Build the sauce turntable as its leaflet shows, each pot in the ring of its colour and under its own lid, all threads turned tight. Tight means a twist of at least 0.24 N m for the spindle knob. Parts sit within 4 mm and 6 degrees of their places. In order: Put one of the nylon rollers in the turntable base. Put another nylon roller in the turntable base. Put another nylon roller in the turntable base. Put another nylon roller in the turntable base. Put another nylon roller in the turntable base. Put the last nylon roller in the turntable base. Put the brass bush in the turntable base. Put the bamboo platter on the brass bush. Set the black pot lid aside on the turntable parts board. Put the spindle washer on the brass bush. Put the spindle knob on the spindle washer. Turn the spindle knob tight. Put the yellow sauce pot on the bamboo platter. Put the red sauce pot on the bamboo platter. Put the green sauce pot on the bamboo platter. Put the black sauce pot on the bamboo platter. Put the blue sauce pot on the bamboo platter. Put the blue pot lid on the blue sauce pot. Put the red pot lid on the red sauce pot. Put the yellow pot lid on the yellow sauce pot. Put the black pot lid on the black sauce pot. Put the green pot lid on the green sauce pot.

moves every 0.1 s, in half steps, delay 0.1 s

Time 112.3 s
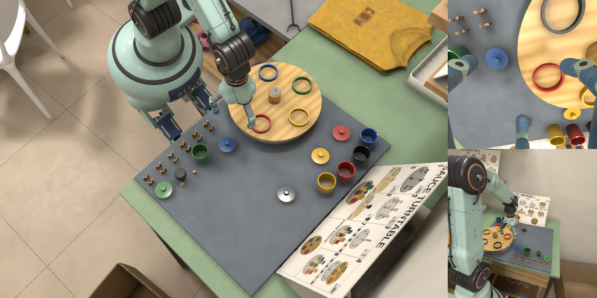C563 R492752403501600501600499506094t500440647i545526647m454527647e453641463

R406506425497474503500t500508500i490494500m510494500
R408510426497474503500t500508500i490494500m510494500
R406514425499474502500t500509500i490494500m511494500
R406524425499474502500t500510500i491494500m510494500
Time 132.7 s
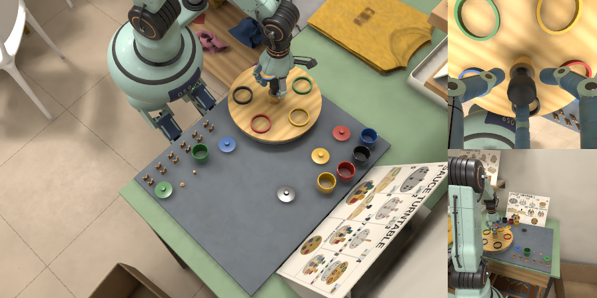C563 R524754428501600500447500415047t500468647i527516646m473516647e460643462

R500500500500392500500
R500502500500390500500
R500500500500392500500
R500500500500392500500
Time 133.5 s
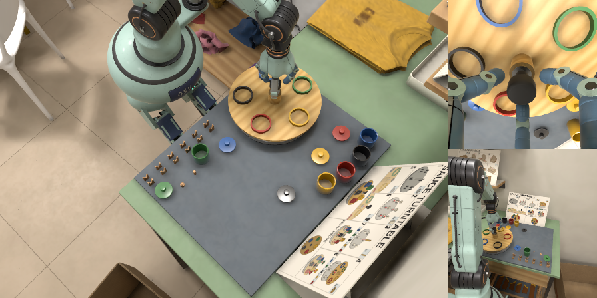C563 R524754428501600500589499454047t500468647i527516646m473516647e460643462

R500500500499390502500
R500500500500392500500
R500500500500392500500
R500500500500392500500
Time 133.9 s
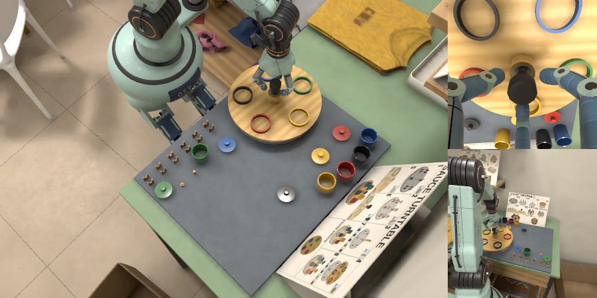C563 R523754428500600500594500535047t500468647i527516646m473516647e460643462

R500500500500392500500
R500500500500392500500
R500500500500392500500
R500500500500392500500
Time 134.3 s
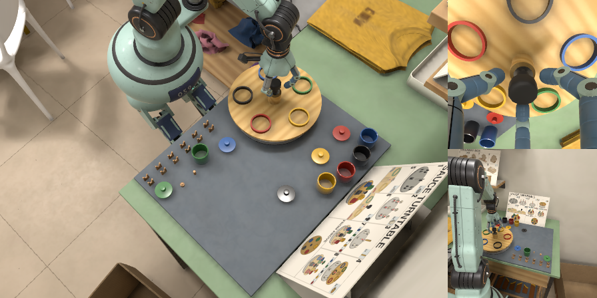C563 R524754428500600500538500593047t500468647i527516646m473516647e460643462

R500500500500390500500
R500500500500388500500
R500500500500390500500
R500500500500392500500
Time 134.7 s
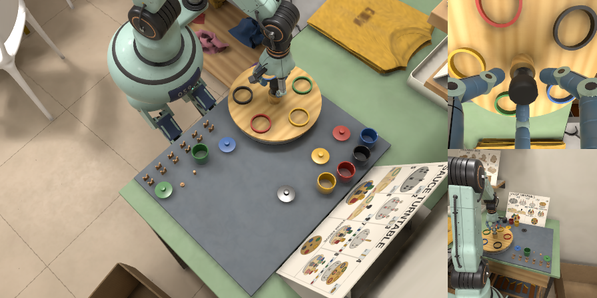C563 R524754428500600500457500590047t500468647i527516646m473516647e460643462

R500500500500416500500
R500500500500458500500
hold
hold
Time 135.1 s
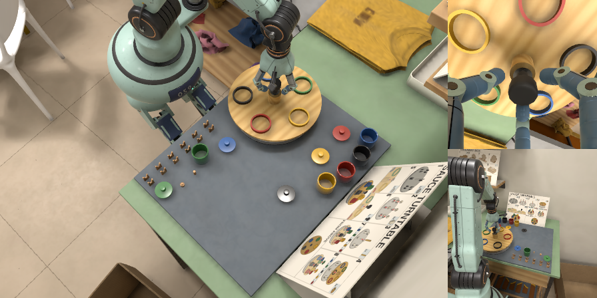C563 R524754428500600500426500567047t500468647i527516646m473516647e460643462

Rt500506500i497498501m504497500
hold
Rt500506500i496498500m504497500
Rt500506500i495497500m504497500
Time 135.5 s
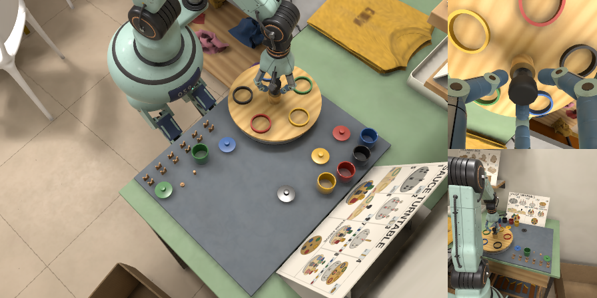C563 R524754428500600500426500567038t500474647i525514647m477513647e460643462

Rt500506500i495497500m504498500
Rt500506500i495498500m504498500
Rt500501500i495497500m501500500
Rt500507497i492495497m508495497
Rt500519490i478487487m522487487
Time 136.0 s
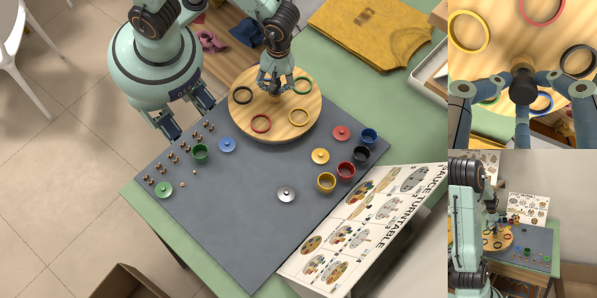C563 R524754428500600500426500567029t500479647i520511647m480512647e460643462

Rt500528484i468482477m533481477
R500500500500508500500t500522488i473485483m527485483
R500500500500546500500t500522488
R500498500500588500500t500522488i473485482m527484483
R500498500500606500500t500524487i471484480m529483481
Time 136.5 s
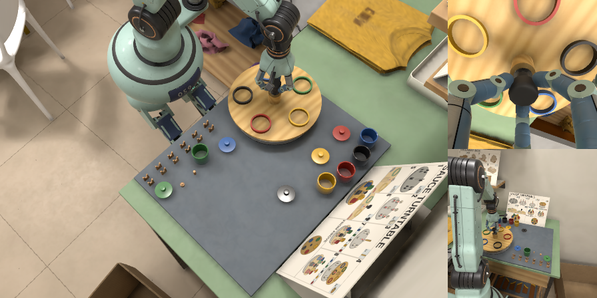C563 R524754428500600500445500583027t500480646i519511646m481511646e460643462

R500500500500608500500t500527485i467482476m532481477
R502500501500608500500t500529483i465480473m534479474
R502498501500608500500
R502498501500608500500i464481473
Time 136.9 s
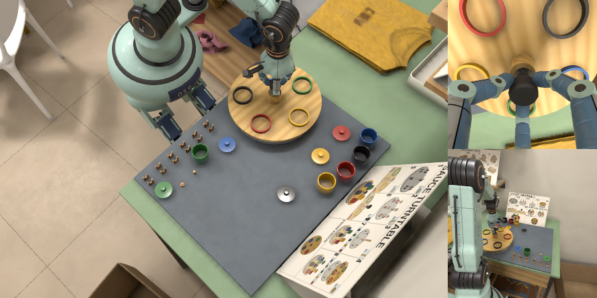C563 R523754428500600500524500597026t500480646i520510646m481511646e460643462

R502500501500610500500
R502500501500610500500
R502498501500608500500
R504498500500610500500
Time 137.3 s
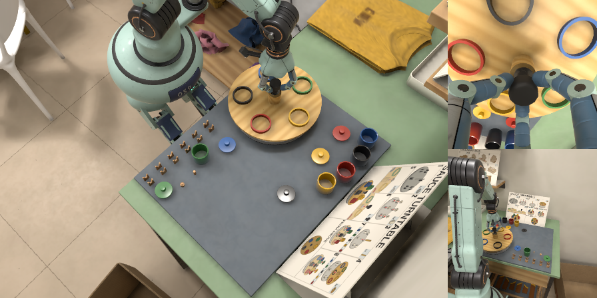C563 R523754428500600500588500548026t500480646i520510646m481511646e460643462

R504500500500608500500
R503500499500610500500
R503498499500608500500
R503498499498608499500
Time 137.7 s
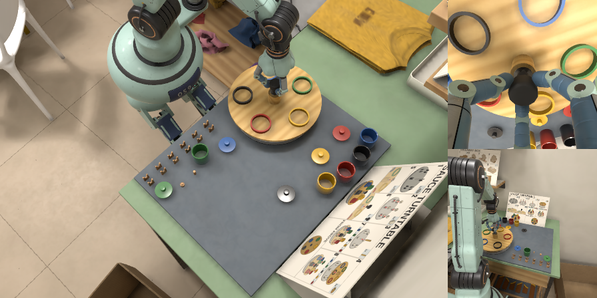C563 R523754428500600500594500467026t500480646i520510646m481511646e460643462

R503500497498610499500
R503500497500610500500
R503498497500608500500
R503500497500608500500
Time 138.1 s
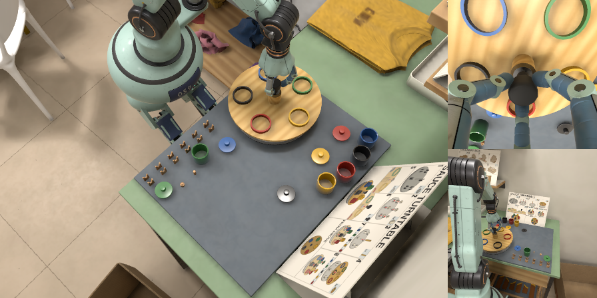C563 R523754428500600500539500408026t500480646i519510646m481510646e460643462

R502500496498608499500
R502498496498608499500
R502500496500610500500
R502500496500610500500
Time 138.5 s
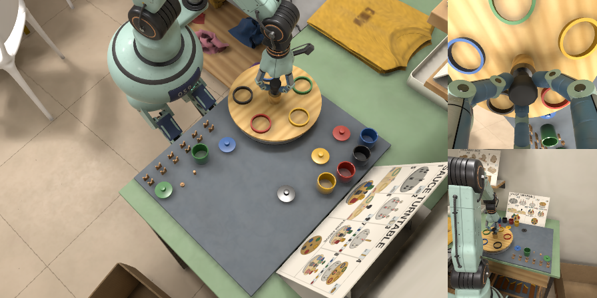C563 R524754428500600500459500409026t500480646i519510646m481510646e461643462

R501498498498608499500
R499500497498608499500
R499500497500610500500
R499500497500610500500
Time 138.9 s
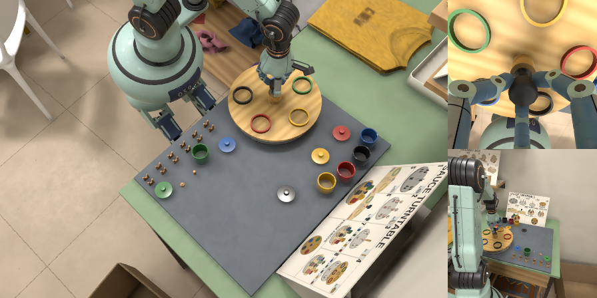C563 R524755428500600500405500470026t500480646i519510646m481510646e460643462

R499500497500600500500
R500498500500564500500
hold
Ri464482473
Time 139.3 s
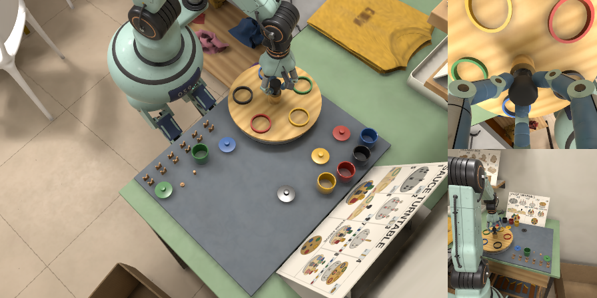C563 R524755428500600500404500528026t500480646i519510646m481511646e460643462

R500500500500500500500
Rt500522488i471486481m527484482
Rt500508497i489494496m510494496
Rt500499500i501500500m499500500
Rt500497500i503501500m498501500
R500500500t500495500i504502500m496502500
Rt500490500i507505500m493504500
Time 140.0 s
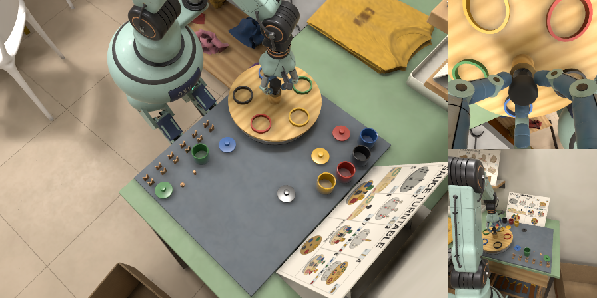C563 R524754428500600500404500528033t500477646i522512647m478512646e460643462

Ri506504500m493504500
Rt500495500i503503500m496503500
Ri501501500m499501500
hold
R500500500500492500500
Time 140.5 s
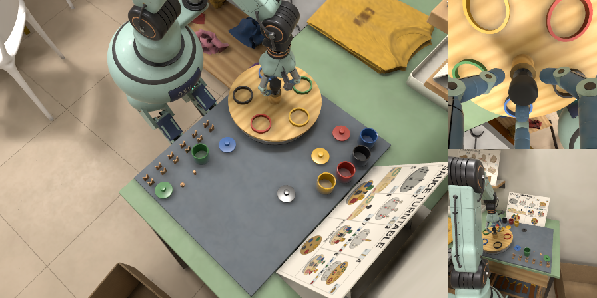C563 R524754428500600500404500528047t500468647i527516647m472516646e460643462

R500500500500454500500
R500500500500414500500
R500500500500394500500
R500500500500390500500
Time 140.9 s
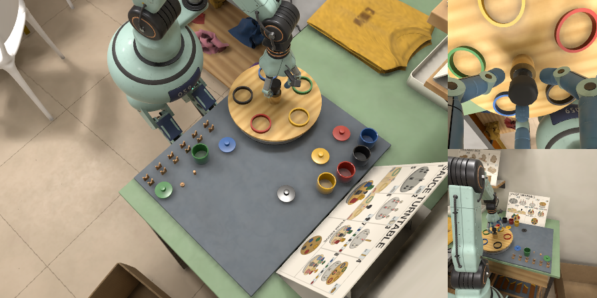C563 R524754428500600500401500484047t500468647i527516647m472516646e460643462

R500500500500392500500
R500500500500390500500
R500500500500390500500
R500500500500390500500
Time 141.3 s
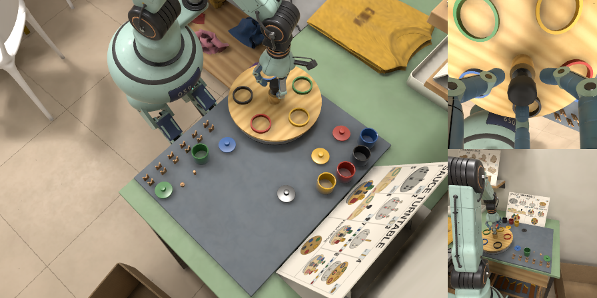C563 R524754428500600500445500416047t500468647i527516647m472516646e460643462

R500500500500390500500
R500500500500392500500
R500500500500390500500
R500500500500390500500
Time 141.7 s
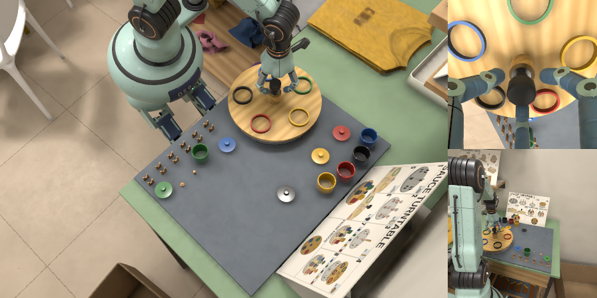C563 R524754428500600500525500403047t500468647i527516647m472516646e460643462

R500500500500392500500
R498500499500390500500
R500500500500392500500
R500500500500390500500
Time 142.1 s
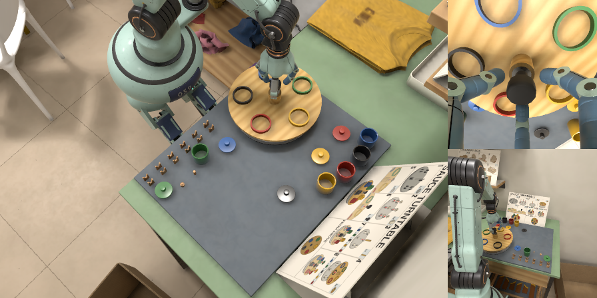C563 R523754428501600500588499453047t500468647i527516647m472516646e460643462

R500500500499390502500
R500500500499392502500
R500500500500392500500
R500500500500392500500
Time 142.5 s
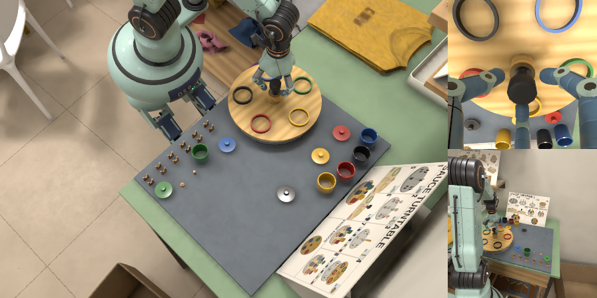C563 R524754428500600500594500534047t500468647i527516647m472516646e460643462

R500500500500392500500
R500500500500390500500
R500500500500390500500
R500500500500392500500
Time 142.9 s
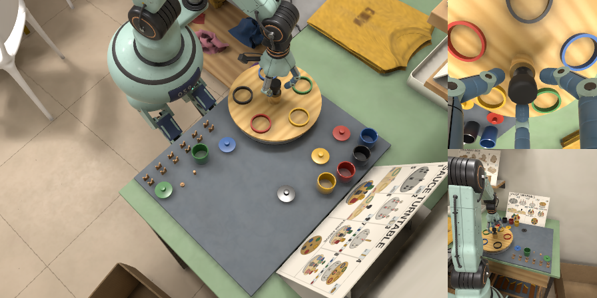C563 R524754428501600500539500592047t500468647i527516647m472516646e460643462

R500500500500390500500
R500500500500390500500
R500500500500392500500
R500500500500400500500
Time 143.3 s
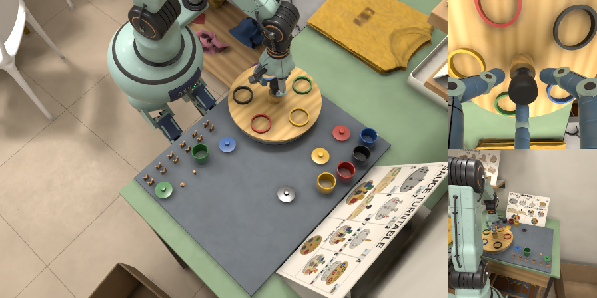C563 R524754428500600500458500591047t500468647i527516647m472516646e460643462

R500500500500436500500
hold
hold
hold
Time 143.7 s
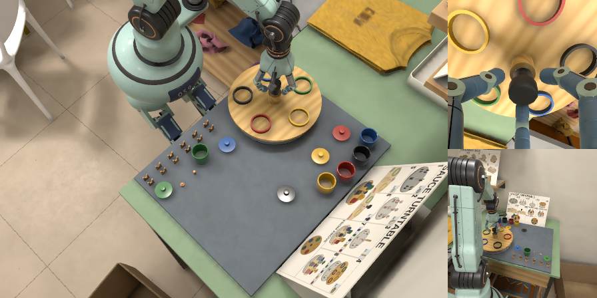C563 R524754428500600500427500568047t500468647i527516647m472516646e461643462

Rt500505500i495497500m504498500
hold
Rt500505500m504498500
Rt500505500i495497500m504498500
Rt500505500i495497500m504498500
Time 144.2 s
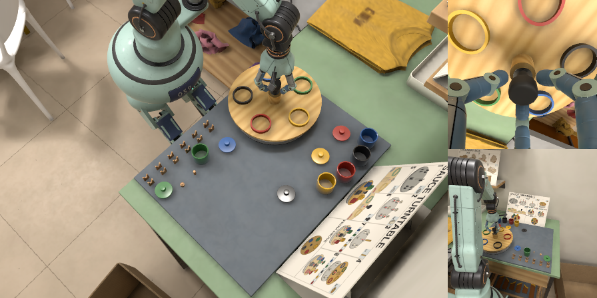C563 R524754428500600500427500568037t500474647i523513647m476514646e460643462

Rt500505500m504498500
Rt500505500i500500499m504498500
Rt500500499i500500499m501499500
Rt500511495i484491492m513492493
Rt500520489i473484484m524486485
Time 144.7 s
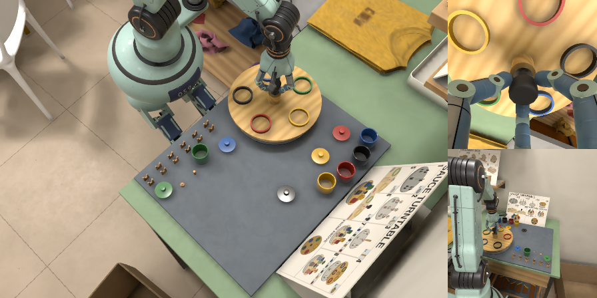C563 R524754428500600500427500568030t500478646i520512646m480512646e460643462

R500500500500524500500t500522489i471483483m526485484
R500500500498568499500i473484483
R500500500498600499500
R500498500500606500500t500522489i471484482m526484484
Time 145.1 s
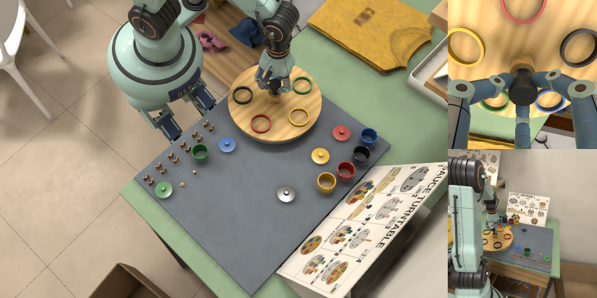C563 R523755428500600500464501593027t500479646i519510646m481511646e460643462

R500500500502606501500t500525486i468483478m529483480
R502500501500610500500t500528484i465481475m532481477
R502498501500610500500t500529483i464480473m533480475
R502498501500608500500
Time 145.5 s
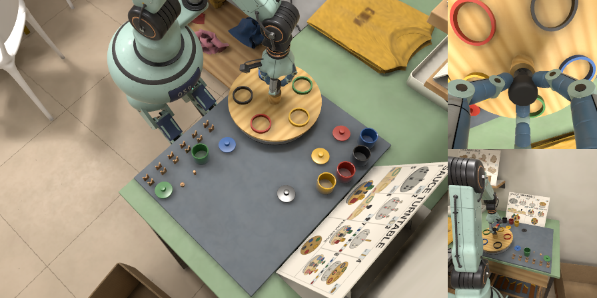C563 R523755428500600500543500590026t500479646i519510646m482511645e460643462

R502500501500610500500i463481473
R502500501500610500500
R503498499500610500500
R503498499500608500500
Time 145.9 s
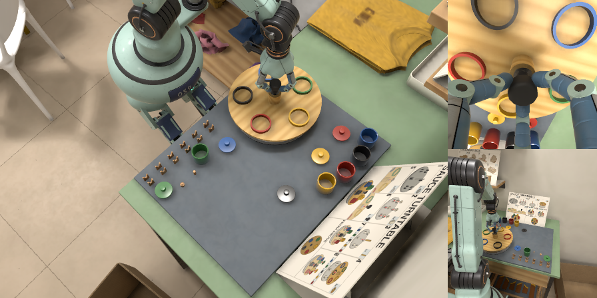C563 R523755428500600500596500529026t500479646i519510646m482511645e461643461

R503500499498610499500
R503500499498610499500
R503498499500610500500
R503498499500608500500
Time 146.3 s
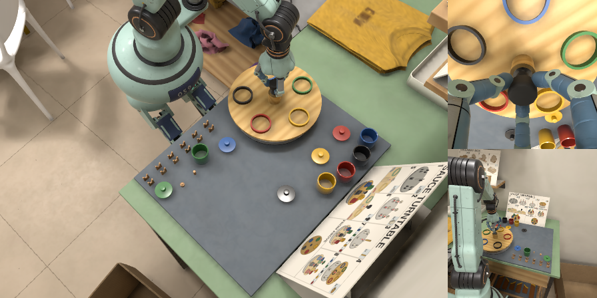C563 R523755428500600500586500449026t500479646i519510646m482511645e461643462

R503500499498610499500
R501500498498610499500
R501498498500608500500
R501500498500608500500
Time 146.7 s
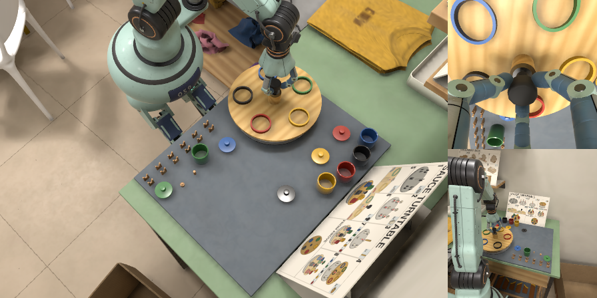C563 R523755428500600500520500402026t500479646i519510646m481511645e461643462

R501500498498608499500
R501498498498608499500i464482474
R501500498500608500500
R501500498500608500500
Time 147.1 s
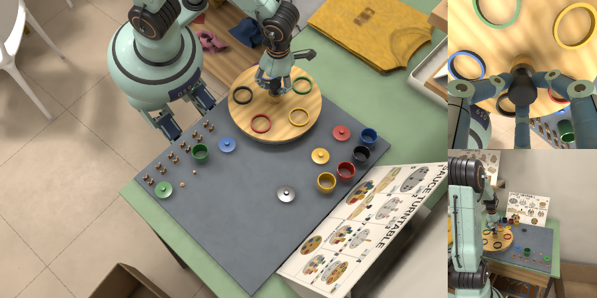C563 R524755428500600500441500419026t500479646i519510646m481511645e461643462

R501500498500610500500
R501500498500610500500
R501500498500608500500
R501500498500608500500
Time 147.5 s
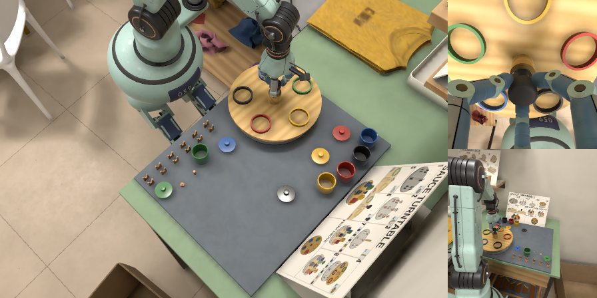C563 R524755428500600500401500489026t500480646i518510646m481511645e461643461

R500500500500584500500
R500500500500542500500
Rt500526485i466483477m531481477
Rt500521489i473486484m524484484
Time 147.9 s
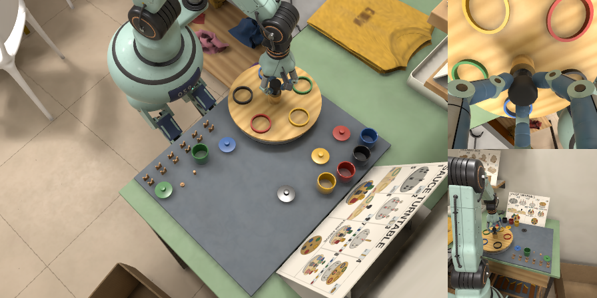C563 R524755428500600500404500528026t500480646i519511646m481511645e461643462

Rt500520490m524485485
Rt500511496i485493494m513492494
Rt500501500i499500500m501500500
Rt500498500i502501500m499501500
R500500500t500496500i503502500m497502500
Rt500492500i507504500m494503500
Rt500492500i507504500m493504500
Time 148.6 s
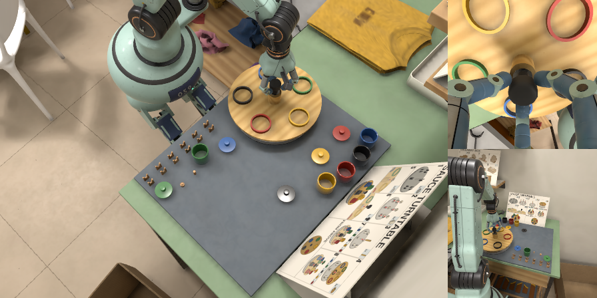C563 R524755428500600500404500528033t500476646i522512647m478513646e460643462

Ri505503500m495502500
Rt500498500i502501500m498501500
R500500500500474500500
R500500500500430500500
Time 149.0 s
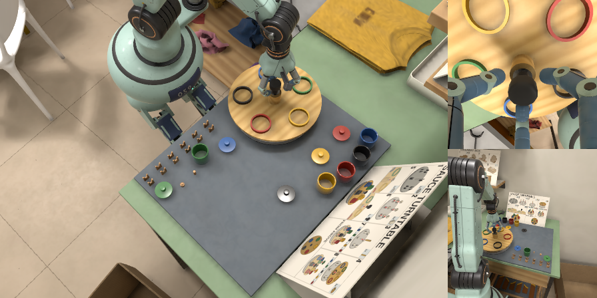C563 R524755428500600500403500525046t500469646i527516647m473515646e460643462

R500500500500402500500
R500500500500394500500
R500500500500392500500
R500500500500390500500
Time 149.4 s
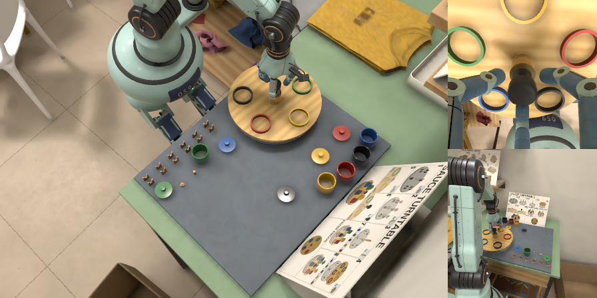C563 R524755428500600500411500454046t500469646i527516647m473516646e461643462

R500500500500390500500
R500500500500392500500
R500500500500390500500
R500500500500392500500
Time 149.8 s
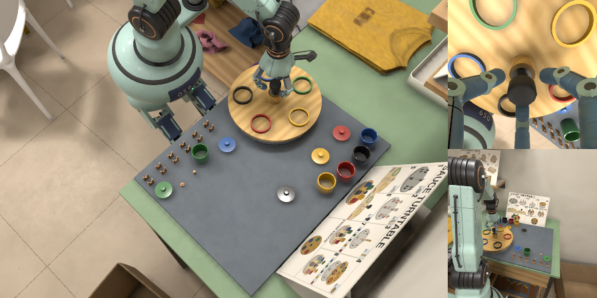C563 R524755428500600500474500403046t500469646i527516647m473516646e461643462

R500500500500390500500
R500500500500390500500
R500500500500392500500
R500500500500392500500
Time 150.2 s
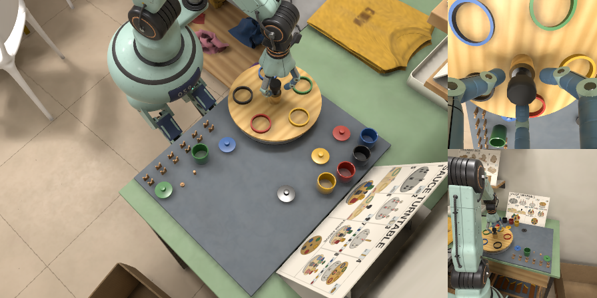C563 R524755428500600500554499416046t500469646i527516647m473516646e460643462

R500500500502390501500
R500500500502392501500
R501500498500392500500
R500500500500390500500
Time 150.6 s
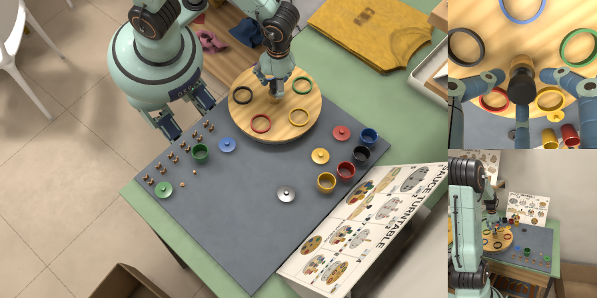C563 R524755428500600500599500483046t500469646i527516647m473516646e461643461

R500500500500392500500
R500500500500392500500
R500500500500390500500
R500500500500390500500
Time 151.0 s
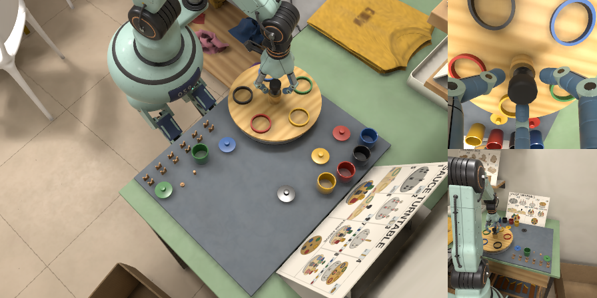C563 R524755428500600500579500561046t500469646i527516647m473516646e461643461

R500500500500390500500
R500500500500392500500
R500500500500392500500
R500500500500392500500
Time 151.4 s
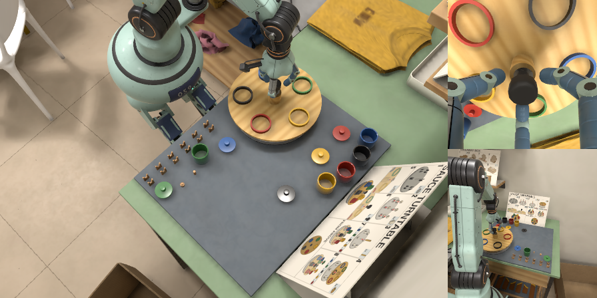C563 R524755428500600500508500600046t500469646i527516647m473516646e461643461

R500500500500390500500
R500500500500392500500
R500500500501416498500
R500500500501460498500
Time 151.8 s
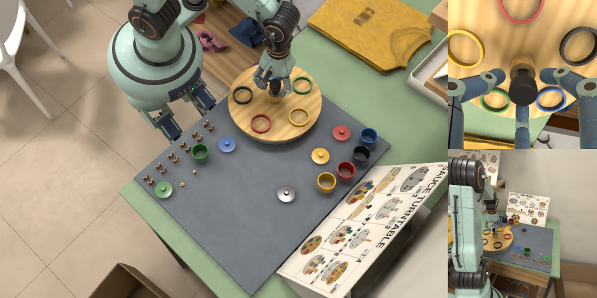C563 R524755428500600500433500575046t500469646i527516647m473516646e461643461

R500500500500490500500
hold
hold
Rt500504500i495498500m504498500
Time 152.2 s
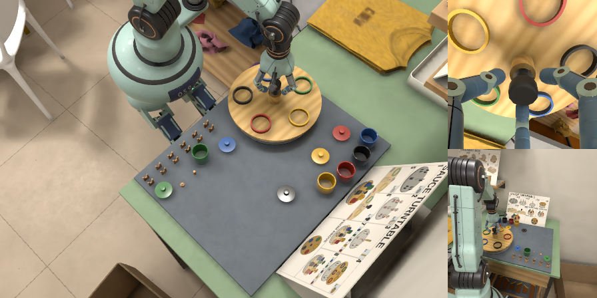C563 R524755428500600500426500567046t500469646i527516647m473516646e461643461

hold
Rt500504500i495497500
Rt500504500i496497500m504498500
Rt500504500i496497500
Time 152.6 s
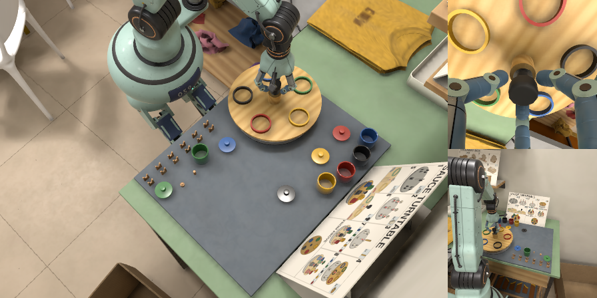C563 R524755428500600500426500567036t500474646i522513647m477513646e461643461

Rt500504500i495497500m504498500
Rt500504500i499500499m504498500
Rt500504500i500500499m501499500
Rt500505498i491495496m506496497
Rt500513494i479488490m518490491
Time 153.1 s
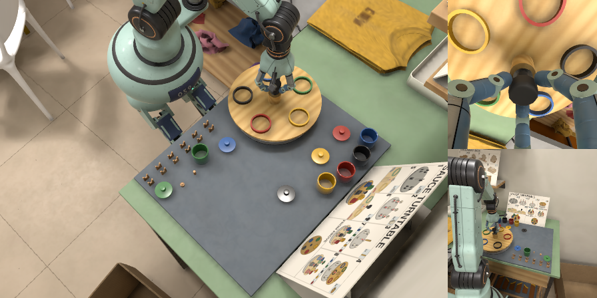C563 R524755428500600500426500567028t500479646i519511646m480511646e461643461

Rt500520489i471483482m526485483
Rm526485484
R500500500500524500500i473484483
R500498500500566500500
R500498500500596500500
R500500500500602500500t500521489i471484481m527485483
